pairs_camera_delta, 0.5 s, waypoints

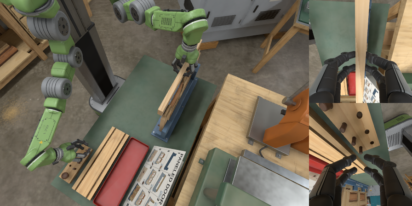R -378 251 867, 40 11 91, -57 -75 34, 17, tips 18 -17 146, 18 16 146, -18 17 147, -18 -17 146. L 137 -155 758, 1 44 90, 88 42 -22, 15, tips 18 15 145, 18 -16 145, -18 -16 145, -18 15 145. Base. Camera 972, 1 -42 -91

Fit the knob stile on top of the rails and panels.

R: position x=+0 y=+0 z=+0 rotation rx=+0.0 ry=+0.0 rz=+0.0 grip=+1 thumb thumb_x=+0 thumb_y=+1 thumb_z=+0 index index_x=+0 index_y=+0 index_z=+0 middle middle_x=+0 middle_y=+0 middle_z=+0 ring ring_x=+0 ring_y=+0 ring_z=+0 | L: position x=+16 y=+5 z=-8 rotation rx=-0.3 ry=+0.4 rz=-0.2 grip=-15 thumb thumb_x=+0 thumb_y=-31 thumb_z=-19 index index_x=+0 index_y=+44 index_z=-30 middle middle_x=+0 middle_y=+43 middle_z=-30 ring ring_x=+0 ring_y=-43 ring_z=-30 | base forward=+0 left=+0 turn_left=+0.0
